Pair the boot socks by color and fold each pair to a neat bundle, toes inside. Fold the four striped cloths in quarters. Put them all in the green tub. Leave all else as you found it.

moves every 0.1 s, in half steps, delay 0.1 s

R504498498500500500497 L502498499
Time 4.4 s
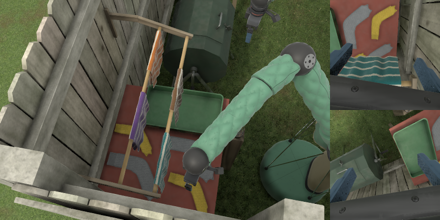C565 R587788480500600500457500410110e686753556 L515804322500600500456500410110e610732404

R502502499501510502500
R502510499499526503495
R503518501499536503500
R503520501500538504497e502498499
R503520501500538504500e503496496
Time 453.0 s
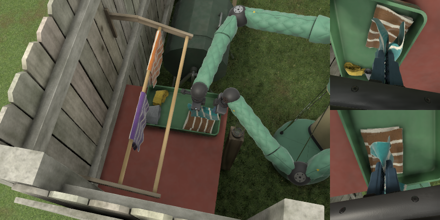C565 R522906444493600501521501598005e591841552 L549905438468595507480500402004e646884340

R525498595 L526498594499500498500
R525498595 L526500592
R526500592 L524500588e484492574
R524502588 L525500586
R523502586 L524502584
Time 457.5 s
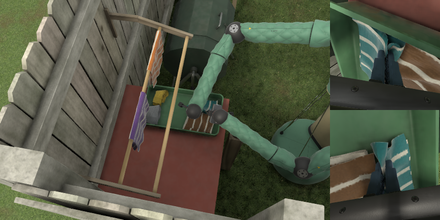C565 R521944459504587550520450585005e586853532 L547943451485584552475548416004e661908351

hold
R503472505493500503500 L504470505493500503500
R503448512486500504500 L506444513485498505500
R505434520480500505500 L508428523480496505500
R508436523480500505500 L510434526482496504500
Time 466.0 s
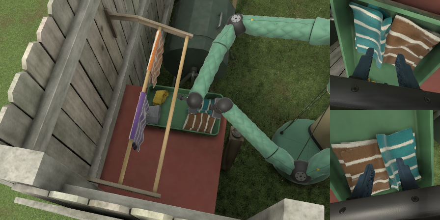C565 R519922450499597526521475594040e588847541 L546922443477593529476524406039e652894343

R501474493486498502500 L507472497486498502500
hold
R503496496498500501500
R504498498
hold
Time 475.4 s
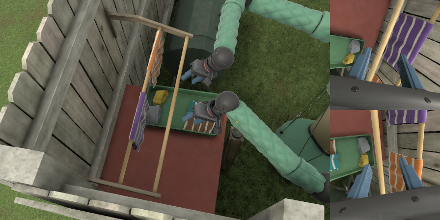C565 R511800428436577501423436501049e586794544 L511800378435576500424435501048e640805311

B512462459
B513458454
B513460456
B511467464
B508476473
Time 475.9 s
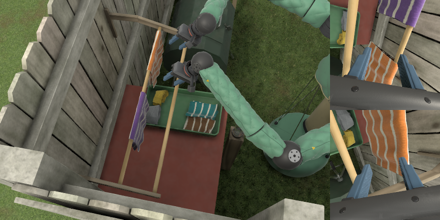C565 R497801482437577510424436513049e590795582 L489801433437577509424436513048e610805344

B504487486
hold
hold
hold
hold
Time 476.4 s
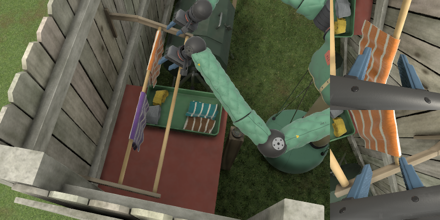C565 R496800496437576514425436516049e592793592 L486800447437576513425435516048e603805350

hold
hold
hold
hold
L510492484
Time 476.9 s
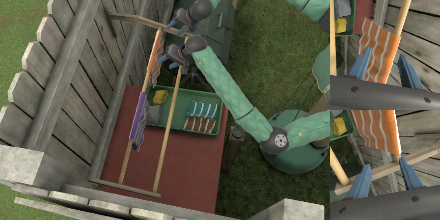C565 R496800498437577513425436517049e593795594 L486800450437577513425436516048e600805356

hold
R504492494501500497500 L505492496500500496500 B500500500
R477498507496500486500 L475498507498500486500
R450506517493500477497 L449506519493500477500
R441510516494500472500 L440510519494500472500
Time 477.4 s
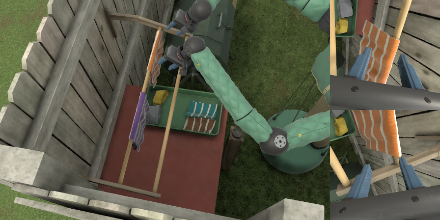C565 R495799497440579513423439517049e592794593 L484799448440579512423439516048e600804359

R451510508494500474500 L450508510494500472497
R468502497495500476500 L469504499494500472500
R483496492497498479500 L484498494496500478500
R490496494 L493500494499500487500
R491508500499500498500 L494510496
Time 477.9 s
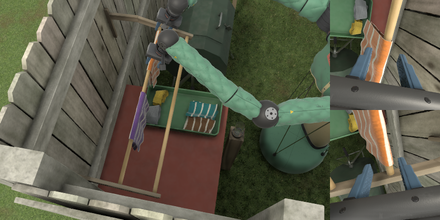C565 R482803500461592509410460519046e586793583 L471803452462592508410461519045e595795382

R489520501 L492520502
R486534504 L489532505
R487542506 L489542505
R493538503 L493538503
R499520498 L500520500
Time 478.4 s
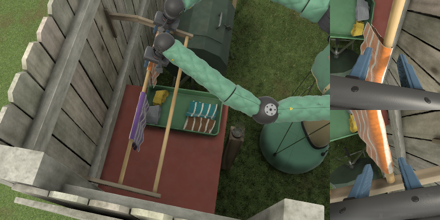C565 R479809500462592508410461519046e585797582 L469809452463593508409462519045e594798387

hold
L510492493
hold
R505494497
R502498499500500500497 L503498501500500500497
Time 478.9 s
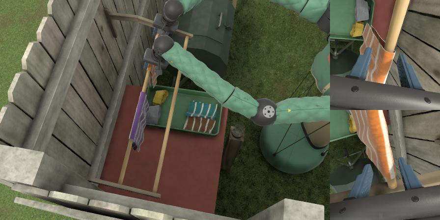C565 R478812500461592508410460519046e585798583 L468812452463593508409462519045e594800386

R499500503500500500496 L498502505500500500496
R499502503 L493504508
R499502503 L495502509
R501502502 L500498504500500500497
R500502500 L503496501
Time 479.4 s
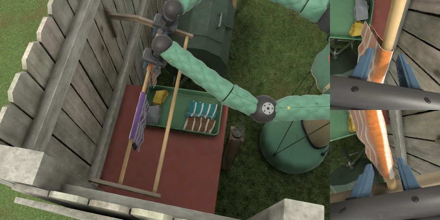C565 R477813501462592508410461519042e585798583 L466813454463593508409463519041e594800389

R502502499 L505496497501500502497
R500502500 L505496497
R499502503 L505498497500500500497
L504496500
L504496500500500500497
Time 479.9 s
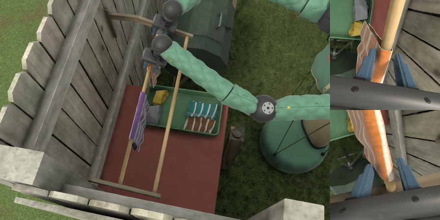C565 R477814502461592508410460519042e585799583 L466813454463592508410462519032e594800390

hold
L505496497502500499497
hold
L505496496501500502497
hold
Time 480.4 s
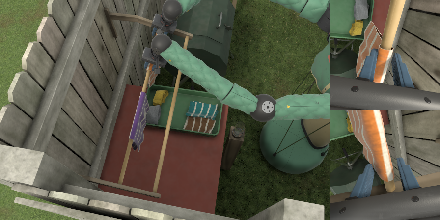C565 R476815502461592508410460519042e585799583 L466813454464593508409463519026e594799390

L503496496501500502497
L503496501500500500500
hold
hold
hold
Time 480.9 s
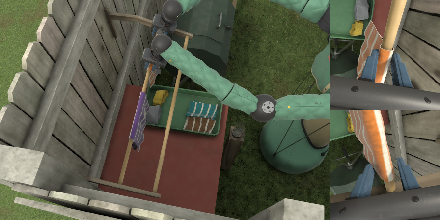C565 R476815502461592508410460519042e585799583 L466814454464593508409463519023e594799390

hold
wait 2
L502498499
L500500500
L500502500
L500502500
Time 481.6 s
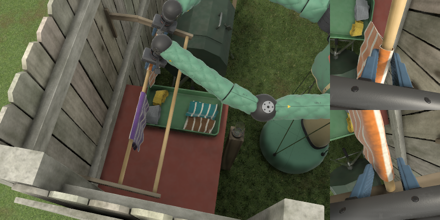C565 R476815502461592508410460519042e585799583 L466814454464593508409463519023e594800391

L497504499
L497504499
L497504499
L499504498
hold
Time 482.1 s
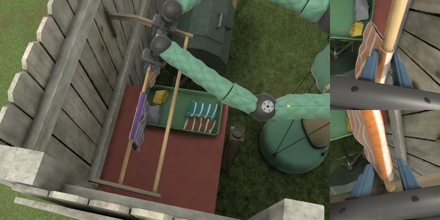C565 R476815502461592508410460519042e585799583 L466815454464593508409463519024e594800392

hold
hold
R504496498
hold
hold
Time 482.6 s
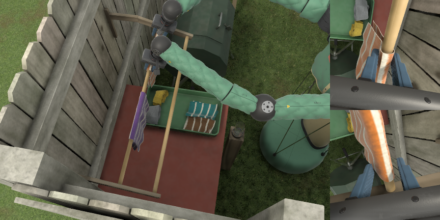C565 R476815502461592508410461519042e585799583 L465816454464593508409463519023e594801391

hold
hold
hold
hold
R504498498499500498497 L502498499501500502511
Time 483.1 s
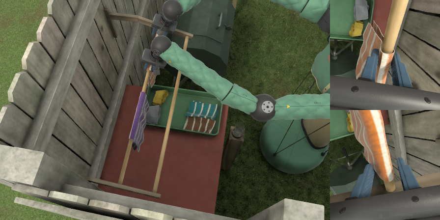C565 R476815502461592508410460519042e585799583 L465816454464593508409463519023e594801391

L502498499502500504500
R503498496500500496500 L499498498504500514500e500506500
R503496496500500496500 L499496498506500526500
R505494496498500496500 L502492495508500532500
R506494495498500496500 L505492496508502532500
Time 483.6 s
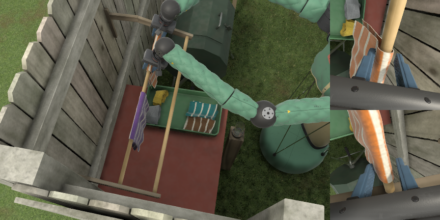C565 R476815503464593508409463519039e585799582 L464816455453587510414452518034e594802384

L504490500508500532500
R504496500500500496497 L504494503508500532500
L503494501508500532500
R502498499498502496500 L502494499507500530500
L504496498505500520500
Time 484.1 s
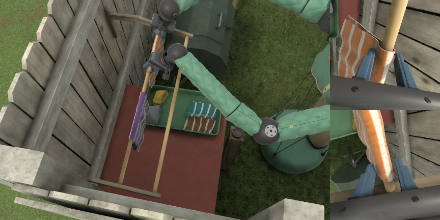C565 R476815503467594507408466519036e584799582 L464815454430570515431429514034e596811368

hold
hold
hold
hold
hold
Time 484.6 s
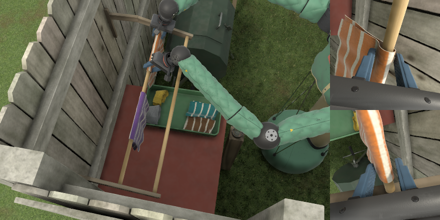C565 R476815503468595507408467520036e584799581 L464815455426566516436425513034e597813364

hold
hold
hold
hold
R505496497500500500497 L504496498500500500497
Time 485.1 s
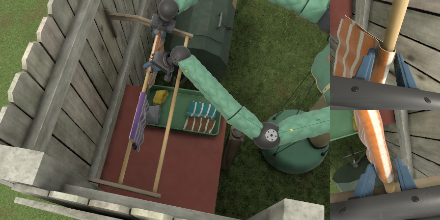C565 R476815502468595507408467520036e584799581 L464815455426566516436425513034e597813364

hold
hold
R503496496500500500497 L505496497500500500497
hold
R503496496500500500497 L503496496501500502497
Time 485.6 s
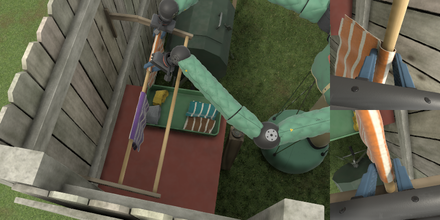C565 R476815502468595507408468520030e584799581 L464815455426566516436425513028e597813365

hold
R504496498500500500497 L504496498500500500497
hold
R504496498500500500497 L506496499500500500497
hold
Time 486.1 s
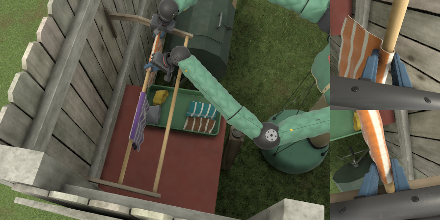C565 R476815502468595507408468520022e584799581 L464815454426566515436425513021e597813364

R505496497500500500497 L504496498500500500497
hold
R504496498500500500497 L504496498500502500497
hold
hold
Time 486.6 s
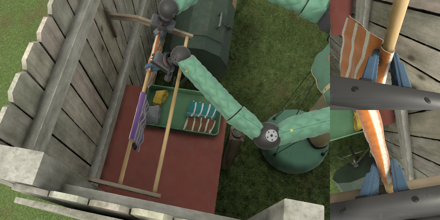C565 R476815502468595507408468520021e584799581 L464815454426566516436425514021e597813364

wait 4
R505492497 L505494497
R507488497 L507492497
R507486497 L512490497
R509482496 L514486496
R510480498 L515486495501500502497
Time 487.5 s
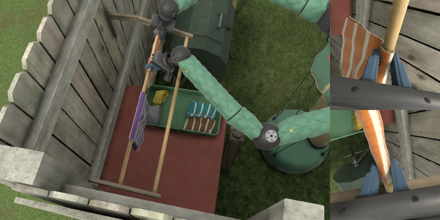C565 R476815502469595507407468520021e584799581 L465815454426566516436425514021e597813364

R509480496 L515486495
R509482496 L514486496
R507484497 L514488496
R507484497 L514488496
R507484497501500502497 L514488496
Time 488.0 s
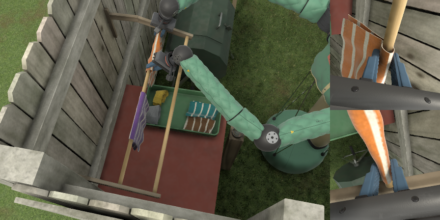C565 R477812502469595507408468520021e584798581 L467813454426565516436424514021e598813362

R507488497501500502497 L511488495500500500497
R505490497500500500497 L509490496500500500497
R505490497 L507492497500500500497
R505488496500500500497 L508492498500500500497
R505488497 L510492498500500500497
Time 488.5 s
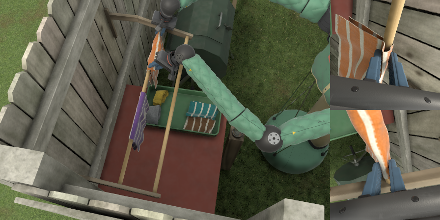C565 R478809502468595507408467520015e584797581 L469811453426565516436424514014e598812361

R507486497500500500497 L512490497500500500497
R507486497 L513488494
R507488497500500500497 L512488497500500500497
R507490497 L509492496
R505494497 L505496497500500500497
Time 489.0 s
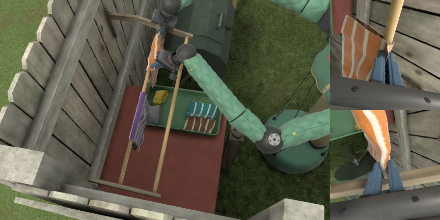C565 R479807502468595507408467520012e584796581 L471809453426565516436424514003e599812359

hold
hold
L504496498500500500506
hold
hold
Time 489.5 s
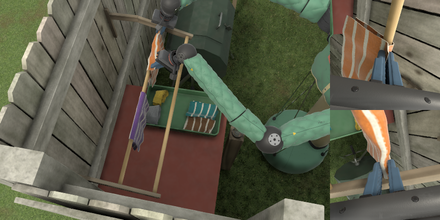C565 R479807502468595507408468520012e584796581 L471810453426565516436424514003e599812359

hold
hold
hold
hold
hold
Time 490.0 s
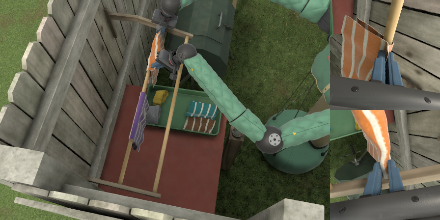C565 R479807502468595507408468520012e584796581 L471809453426565516436424514003e599812359

hold
hold
hold
hold
hold
hold
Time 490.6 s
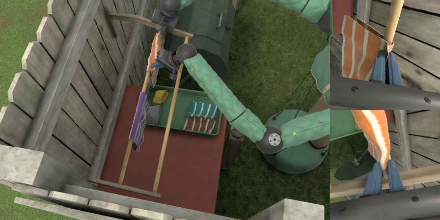C565 R479807502468595507408468520012e584796581 L471809453426565516436424514003e599812359

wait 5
R504496498500500500494 L504496498500500500490
R504496498500500500494
R504496498500500500494
R506492495501500502495 L505492497
R516474492502500510495 L515472495500500496500
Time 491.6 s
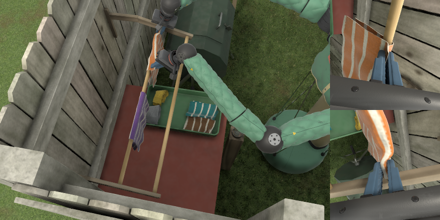C565 R479807502468595507408468520011e584796581 L471809453426566516436425514003e599812360

R530456488505500515495 L526450490498500492500
R541452483505500520500 L535444486497500488500
R545460479506500522500 L540458481497500488500
R550476474506500522500 L545470472498500490500
R553486466505498520500 L546482467499500494500e505496482
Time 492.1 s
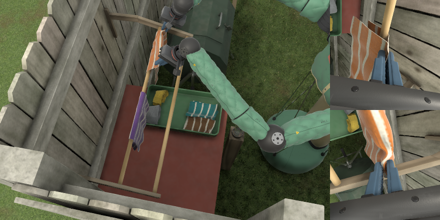C565 R487798499454588510414453519009e587793585 L478800450431571514430430515003e599805359

R557492456505498520500 L552488456499500494500e513500463
R560492450505500520500 L558490450499500494500
R565494445505500520500e497496493 L562490444
R567492444504500518500 L562492444500500496500
R567494444502500514500 L564496443499500498500
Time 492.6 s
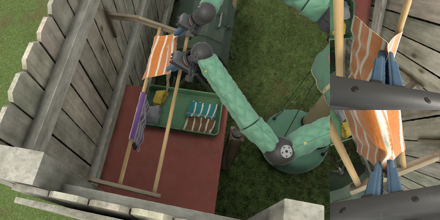C565 R502797488439578513424437516009e589792588 L492797439434574514427433515003e605805345

R568500442502500510500 L566502443501500502500
R568508437503500505500 L566508438503500505500
R571512429503500505500 L569512430503500505500
R569516426501500506500 L570514427501500506500
R567518426501500506500 L567520426501500506500e549532426
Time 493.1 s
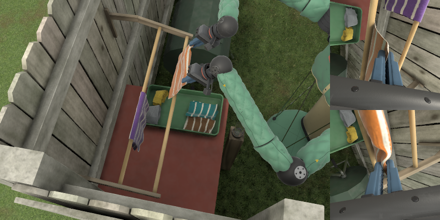C565 R519799472432572515430431515009e587790583 L509799423432572514430431515003e615810326

R563522426501500506500e478480448 L563522426501500506500e554534426
R553524429503500505500e481464445 L554524426503500505500e554536431
R539522433503500505500e477474442 L540524430503500505500
R527530436502500504500e478480440 L528530434500500504500
R515536438500500500500e481478440 L514536436500500500500
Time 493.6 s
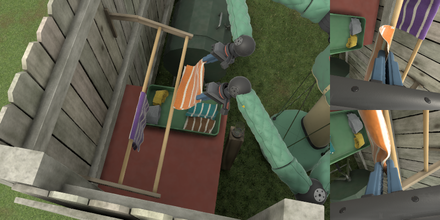C565 R533806454428568516434426514009e583784571 L522806405428568515434426514003e630817306

R509542438497500495500e477492438 L506542438499500494500
R504552438496500491500 L504552438498500490500
R502560439498500490500 L502560437498500490500
R501568440498500490500 L500566438498500490500
R500568438498500490500 L498568439498500490500
